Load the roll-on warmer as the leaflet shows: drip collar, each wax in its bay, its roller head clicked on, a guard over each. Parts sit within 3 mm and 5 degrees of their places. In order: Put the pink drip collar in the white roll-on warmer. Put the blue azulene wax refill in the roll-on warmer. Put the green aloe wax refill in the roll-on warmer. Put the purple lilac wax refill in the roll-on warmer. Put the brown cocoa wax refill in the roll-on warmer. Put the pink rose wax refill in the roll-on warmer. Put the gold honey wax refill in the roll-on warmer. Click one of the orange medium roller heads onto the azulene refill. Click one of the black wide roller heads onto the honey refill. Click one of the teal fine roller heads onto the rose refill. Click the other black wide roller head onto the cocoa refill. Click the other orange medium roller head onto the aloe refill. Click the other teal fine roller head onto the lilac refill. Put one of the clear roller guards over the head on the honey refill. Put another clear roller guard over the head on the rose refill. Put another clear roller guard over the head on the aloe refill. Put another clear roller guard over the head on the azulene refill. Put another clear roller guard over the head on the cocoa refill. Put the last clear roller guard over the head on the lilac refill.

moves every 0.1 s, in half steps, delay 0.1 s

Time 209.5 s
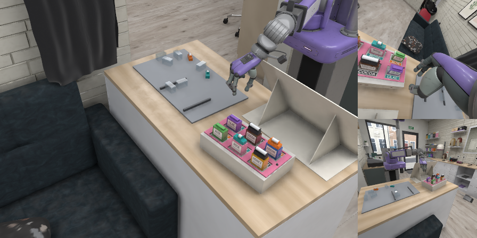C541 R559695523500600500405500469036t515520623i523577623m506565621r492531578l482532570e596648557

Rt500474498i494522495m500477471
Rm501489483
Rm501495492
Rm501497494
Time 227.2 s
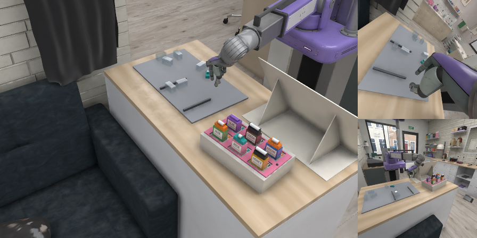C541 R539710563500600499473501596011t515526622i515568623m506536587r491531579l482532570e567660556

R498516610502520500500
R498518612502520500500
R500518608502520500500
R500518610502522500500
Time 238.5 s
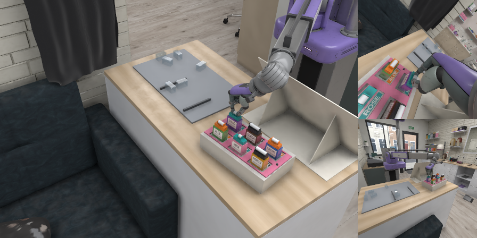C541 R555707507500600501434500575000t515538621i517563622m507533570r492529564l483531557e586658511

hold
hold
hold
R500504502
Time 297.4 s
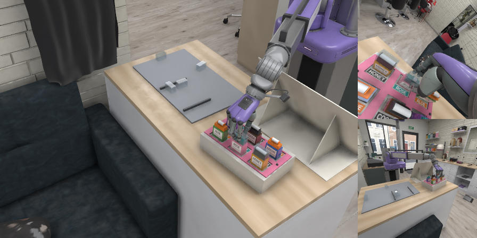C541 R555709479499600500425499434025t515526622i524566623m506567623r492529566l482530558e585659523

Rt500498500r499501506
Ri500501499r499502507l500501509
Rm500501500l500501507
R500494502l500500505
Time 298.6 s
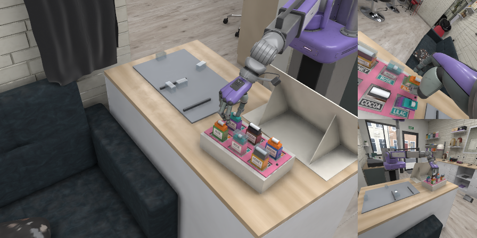C541 R547702499499600499414499449036t515522622i524573623m506573623r491531579l482532570e582654540

R455512605500530500500
R455512607502530500500
R457514607502528500500
R457514607502528500500
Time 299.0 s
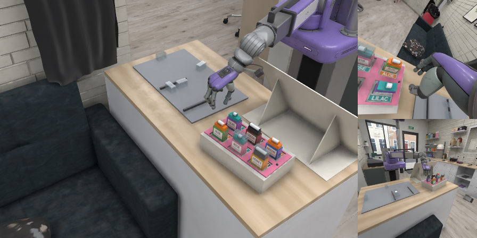C541 R539704517499600499406499465036t515522622i524573623m506573623r491531579l482532570e579656552

R455512607500528500500
R455510607500530500500
R455512607502530502500
R455512605502530502500
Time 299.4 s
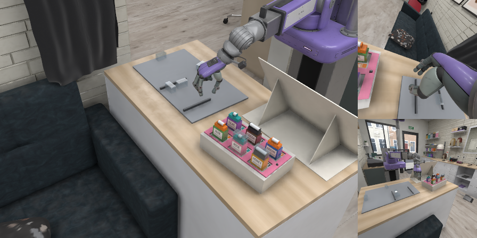C541 R529708542500600499401499488036t515522622i524573623m506573623r491531579l482532570e572659570

R455512607502528500500
R455512607502528500500
R455512605502528500500
R457512605500530500500
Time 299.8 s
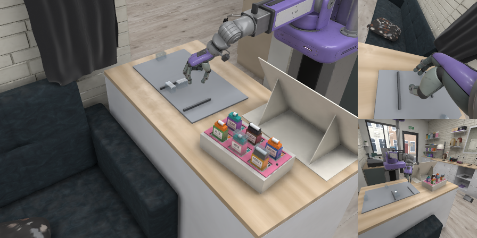C541 R520711563500600500400500508036t515522622i524573623m506573623r491531579l482532570e566661583

R457512605500530500500
R455514607502530500500
R455514607502530500500
R455512605502528502500
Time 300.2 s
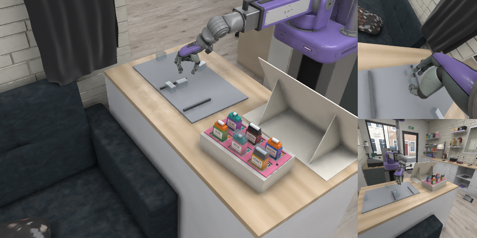C541 R512713582500600499403500526036t515522622i524573623m506573623r491531579l482532570e560663593

R457512605500528502500
R457512603500528500500
R455512605502528500500
R455512605502530500500
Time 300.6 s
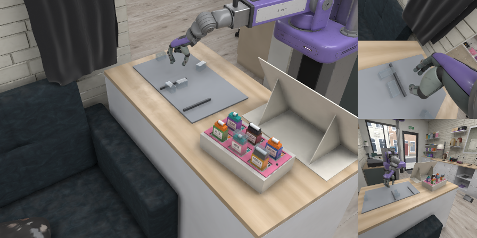C541 R502716606500600499412500547036t515522622i524573623m506573623r491531579l482532570e549666609

R457512603502530500500
R455514605502530500500
R455514605502528502500
R457512605500528502500
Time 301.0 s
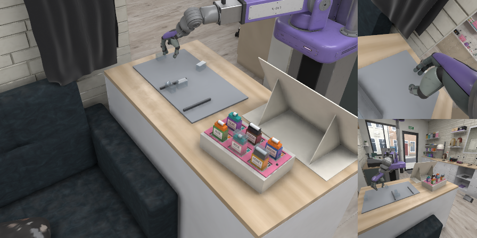C541 R492719628500600500424500565036t515522622i524573623m506573623r491531579l482532570e539668622

R459512601500528500500
R462514589502524500500
R472522562502518500500
R486528533
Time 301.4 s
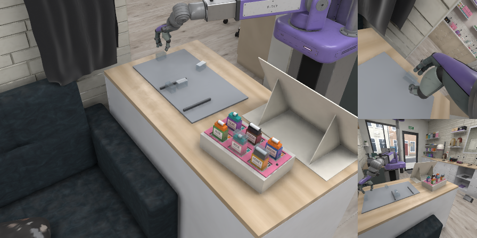C541 R484722647500600500437500577036t515522622i524573623m506573623r491531579l482532570e529671633

R497520512
hold
R502498500500500502500
hold
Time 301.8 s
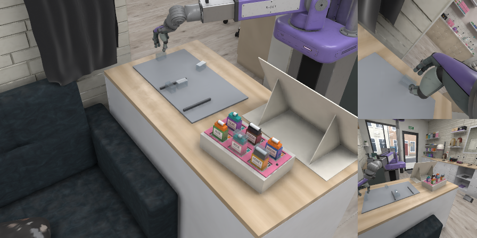C541 R483726650500600500438500579036t515522622i524573623m506573623r491531579l482532570e528674634

hold
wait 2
R502500498
hold
hold
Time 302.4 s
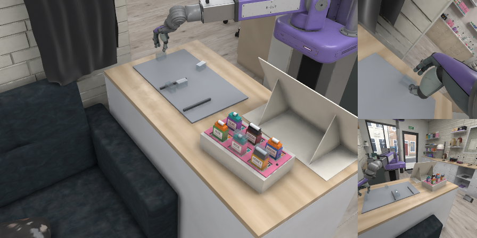C541 R483726650500600500438500579036t515522622i524573623m506573623r491531579l482532570e528674634

hold
R500516502500502498500
R502534502
R502544502500502500500
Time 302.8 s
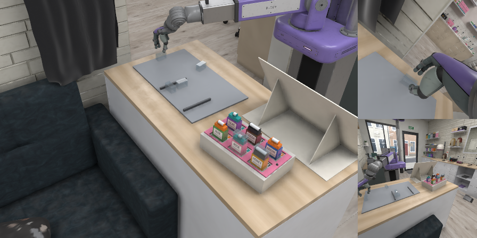C541 R483728650500600500439500579036t515522622i524573623m506573623r491531579l482532570e528675634

R502540500
R500524500
hold
hold
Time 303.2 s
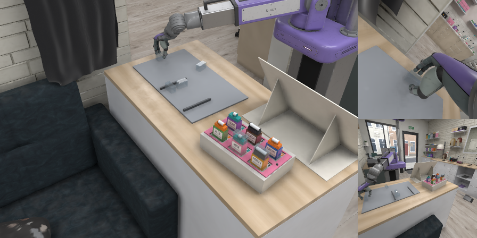C541 R483735650500600500439500580036t515522622i524573623m506573623r491531579l482532570e528681634

R502498502t500502500i500499500m500498500
Rt500506500i500496500m500495500
Rm500495500
Rt500505500i500496500m500495500
Rt500505500i500496500m500495500
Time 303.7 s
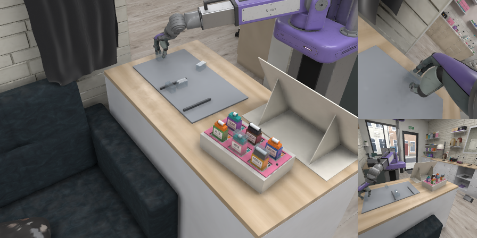C541 R483735650500600500439500580026t515527622i524569623m506568623r491531579l482532570e528681634

Rt500504500i500496500m500495500
Rt500500499i500496500m500499500
Rt500502499i500498500m500499499
Rt501507498i499499500m500497499r500500498l501500500
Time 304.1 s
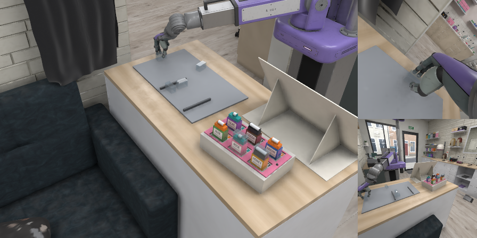C541 R483735650500600500439500580022t515528622i524565623m506565623r491531579l482532570e528681634

Rt501511497i499498499m500495498r500499496l501499496
hold
Rt500508498i500496499r500499496l501499496
Rr500499496l501500496
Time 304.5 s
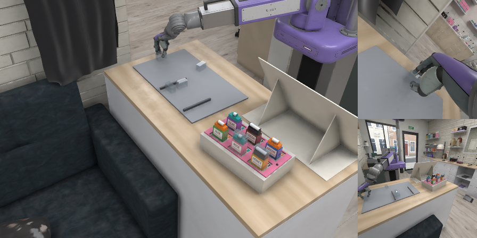C541 R483735650500600500439500580020t515530622i524566623m507565623r491530575l483531566e528681634

Rr500499496l501500496
Rr500499496l501500496
Rr500499496l501500497
R502490498t501508498r500499496
